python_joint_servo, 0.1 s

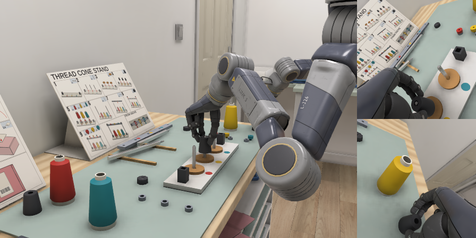R joints 89 61 -116 129 15 -87 84, 362 -303 43, 0 0 -100, 80 -60 0, 30, tips 15 24 124, 24 68 125, 6 69 125, -10 40 66, -21 39 59. L joints 56 40 -82 120 32 -83 20, 425 109 83, 1 0 -100, -89 45 -1, 23, tips 15 -25 124, 24 -62 125, 7 -64 126, -10 -43 56, -22 -42 51. Torso joints 571. Base. Camera 117 961 372, 40 -88 -25, -91 -42 0
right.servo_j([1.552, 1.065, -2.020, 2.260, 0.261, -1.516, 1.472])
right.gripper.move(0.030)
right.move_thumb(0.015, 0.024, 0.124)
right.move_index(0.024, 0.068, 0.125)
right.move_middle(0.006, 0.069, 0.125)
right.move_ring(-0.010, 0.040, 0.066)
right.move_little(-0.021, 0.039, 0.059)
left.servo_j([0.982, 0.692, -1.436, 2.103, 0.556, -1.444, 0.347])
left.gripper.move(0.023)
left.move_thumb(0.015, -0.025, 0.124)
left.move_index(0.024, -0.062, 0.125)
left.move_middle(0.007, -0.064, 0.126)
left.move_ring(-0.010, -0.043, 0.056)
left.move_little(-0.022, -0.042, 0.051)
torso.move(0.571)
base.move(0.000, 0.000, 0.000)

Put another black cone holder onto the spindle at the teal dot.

right.servo_j([1.551, 1.064, -2.019, 2.260, 0.262, -1.516, 1.472])
right.gripper.move(0.021)
right.move_thumb(0.015, 0.028, 0.124)
right.move_index(0.024, 0.063, 0.125)
right.move_middle(0.006, 0.064, 0.125)
right.move_ring(-0.010, 0.040, 0.065)
left.servo_j([1.028, 0.670, -1.501, 2.082, 0.525, -1.390, 0.333])
left.gripper.move(0.008)
left.move_thumb(0.015, -0.029, 0.124)
left.move_index(0.024, -0.060, 0.125)
left.move_middle(0.007, -0.062, 0.125)
left.move_little(-0.021, -0.041, 0.052)
